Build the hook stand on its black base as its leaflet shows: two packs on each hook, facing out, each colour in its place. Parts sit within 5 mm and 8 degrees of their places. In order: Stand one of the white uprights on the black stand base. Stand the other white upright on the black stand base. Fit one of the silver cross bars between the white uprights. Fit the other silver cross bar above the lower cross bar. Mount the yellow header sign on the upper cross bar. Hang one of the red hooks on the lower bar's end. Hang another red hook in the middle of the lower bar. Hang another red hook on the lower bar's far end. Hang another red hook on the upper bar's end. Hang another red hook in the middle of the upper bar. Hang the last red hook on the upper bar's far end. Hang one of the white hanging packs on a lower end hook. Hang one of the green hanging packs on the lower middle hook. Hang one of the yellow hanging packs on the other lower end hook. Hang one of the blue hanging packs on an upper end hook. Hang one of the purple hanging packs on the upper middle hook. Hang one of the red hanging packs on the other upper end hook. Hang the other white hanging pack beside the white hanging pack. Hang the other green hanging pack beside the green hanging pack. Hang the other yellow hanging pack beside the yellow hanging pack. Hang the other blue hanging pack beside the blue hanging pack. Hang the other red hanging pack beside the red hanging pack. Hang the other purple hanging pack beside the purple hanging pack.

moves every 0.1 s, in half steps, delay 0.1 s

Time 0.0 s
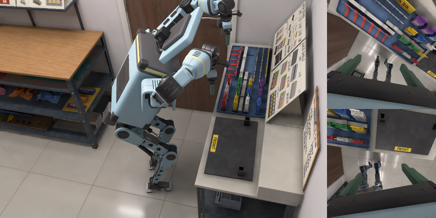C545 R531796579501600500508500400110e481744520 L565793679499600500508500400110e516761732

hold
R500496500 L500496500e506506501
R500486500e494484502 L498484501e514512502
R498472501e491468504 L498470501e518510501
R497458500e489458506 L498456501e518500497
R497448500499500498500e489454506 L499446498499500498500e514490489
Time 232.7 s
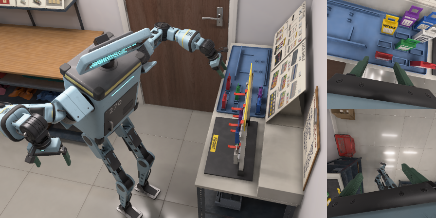C545 R365761445500600499400500502110e304728486 L562841654548587486470501405070e471784701

L506518491499502498500
L512536483
L518542481
L522540486
L520536490e536472488
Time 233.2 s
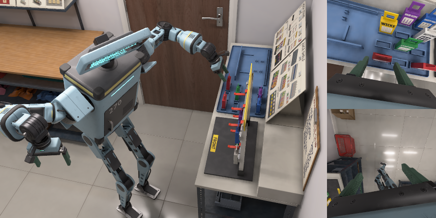C545 R365761445500600499400500502110e304728486 L563846652548586485469500405070e475782700

L515528494e529474488
L506516495498500501500e517488492
L503502498
hold
L500500500500500500496
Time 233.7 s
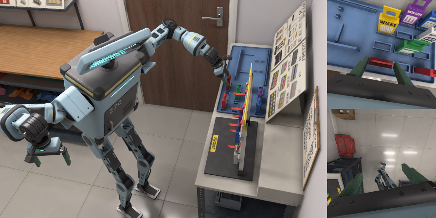C545 R365761445500600499400500502110e304728486 L567853650548586484469500405070e481778697

hold
L500500500500500500496
L500500500500500500496
hold
L500500500500500500496
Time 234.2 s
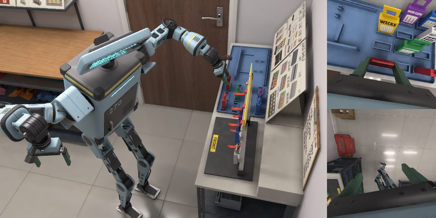C545 R365761445500600499400500502110e304728486 L567853650548586484469500405062e481778697

hold
L500500500500500500496
hold
L500500500500500500496
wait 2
L500472500e496492505
L498442501
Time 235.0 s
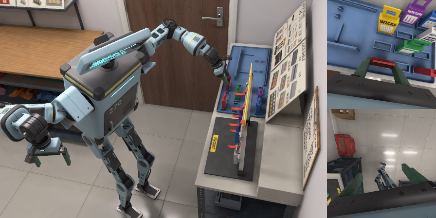C545 R365761445500600499400500502110e304728486 L567853650548586484469500405059e481778697

L497414500
L499398498
L498396494
L496404488
L493430470
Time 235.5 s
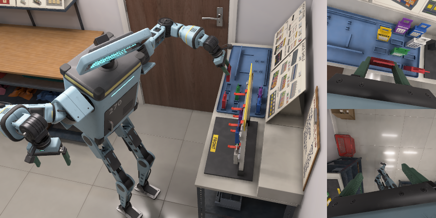C545 R365761445500600499400500502110e304728486 L567831649548586484469500405059e477776700

L488456448e521496491
L483468425e531492481
L477472407500498500500e542488476
L474472397
L473474395
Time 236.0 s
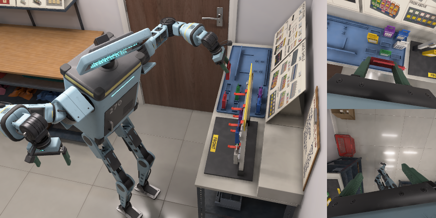C545 R365761445500600499400500502110e304728486 L564818636548586484469500405059e483774696

L473472395
L473474395
L472474393
L472472393500498500500
L473472395e562458423
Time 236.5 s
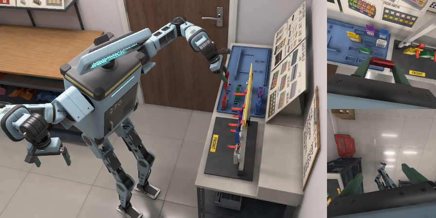C545 R365761445500600499400500502110e304728486 L557810606548587485470500405059e500767684

L474474397e556456418
L473472398e549456413
L472476401
L479476413498500501500
L487486430
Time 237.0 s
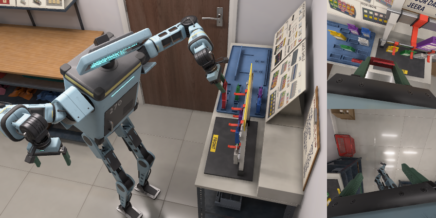C545 R365761445500600499400500502110e304728486 L551803580548586486472501404059e515756661

L511492442
L534502449
L542508463
L536508478
L520504490
